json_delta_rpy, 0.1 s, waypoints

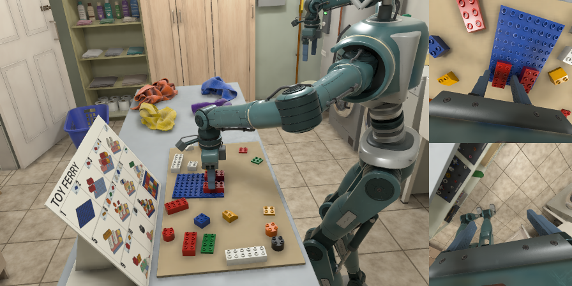R 346 -333 249, 0 0 -100, 0 -100 0, 110. L 379 466 54, 1 1 -100, 50 -86 0, 45. Base. Camera -108 1189 644, 48 -74 -47, -85 -52 -5

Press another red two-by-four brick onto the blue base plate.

{"right": {"position": {"x": 0.1, "y": 0.1, "z": -0.1}}, "left": {"position": {"x": 15.2, "y": 32.7, "z": 10.0}, "rotation": {"roll": -0.2, "pitch": 0.1, "yaw": 5.8}}, "base": {"forward": -0.1, "left": -0.2, "turn_left": -0.1}}
